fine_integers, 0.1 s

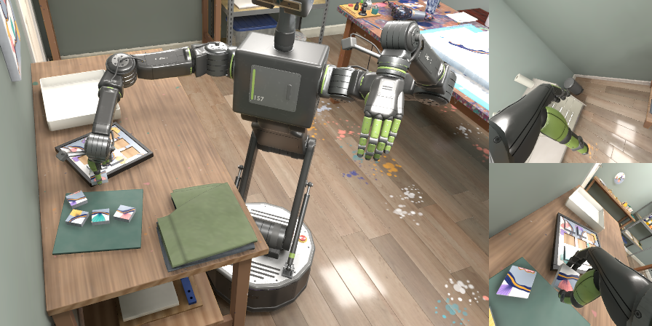R 429 -490 869, 0 0 -100, -78 -62 0, 48, tips 16 15 124, 24 78 125, 6 79 125, -10 42 58, -21 41 53. L 498 298 1294, 0 0 -100, -100 0 0, 96, tips 15 12 123, 21 -106 124, 4 -106 125, -13 -107 122, -28 -104 102. Base. Camera 1339 241 1871, -74 -19 -65, -30 95 6
42946,-49002,86922,28316,-13606,81,4838,1559,1510,12441,2385,7838,12534,647,7859,12536,-1030,4188,5844,-2139,4053,5309,49809,29765,129403,22202,-22193,-25,9600,1508,1200,12308,2109,-10565,12424,399,-10618,12530,-1253,-10691,12154,-2812,-10436,10222,0,0,0

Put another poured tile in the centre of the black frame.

39211,-51088,87005,26333,-17131,61,3314,1575,2594,12306,2365,7343,12516,597,7408,12456,-1032,4287,5692,-2139,4160,5203,49792,29790,129447,22209,-22198,-24,9600,1508,1200,12308,2109,-10565,12424,399,-10618,12530,-1253,-10691,12154,-2812,-10436,10222,-27,2,-2
